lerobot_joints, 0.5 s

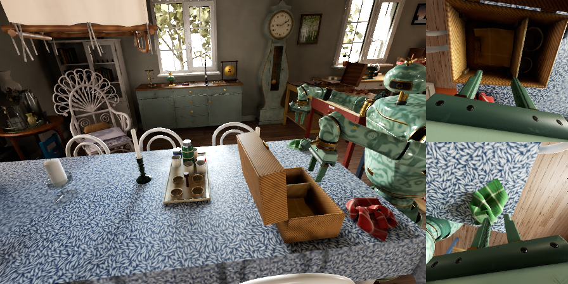R joints 114 59 -83 108 143 -128 50, 508 -302 181, 0 -1 -100, 70 -71 1, 28. L joints 124 56 -94 87 136 -118 79, 587 363 210, 11 -1 -99, 14 -99 3, 60. Torso joints 182. Base. Camera 857 1073 683, 16 -88 -44, -99 -17 -3
{"right_j1.pos": 113.8, "right_j2.pos": 59.3, "right_j3.pos": -82.7, "right_j4.pos": 107.5, "right_j5.pos": 143.1, "right_j6.pos": -127.7, "right_j7.pos": 50.0, "right_grip.pos": 26, "left_j1.pos": 123.8, "left_j2.pos": 56.5, "left_j3.pos": -93.8, "left_j4.pos": 86.8, "left_j5.pos": 136.3, "left_j6.pos": -117.9, "left_j7.pos": 78.7, "left_grip.pos": 54, "t1.pos": 181.6, "forward.pos": 0.0, "left.pos": 0.0, "turn_left.pos": 0.0}

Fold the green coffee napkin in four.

{"right_j1.pos": 107.6, "right_j2.pos": 56.7, "right_j3.pos": -78.0, "right_j4.pos": 105.5, "right_j5.pos": 139.6, "right_j6.pos": -128.1, "right_j7.pos": 30.6, "right_grip.pos": 26, "left_j1.pos": 122.6, "left_j2.pos": 62.6, "left_j3.pos": -88.7, "left_j4.pos": 103.6, "left_j5.pos": 130.1, "left_j6.pos": -111.0, "left_j7.pos": 73.5, "left_grip.pos": 54, "t1.pos": 181.6, "forward.pos": 0.1, "left.pos": 0.1, "turn_left.pos": 0.0}
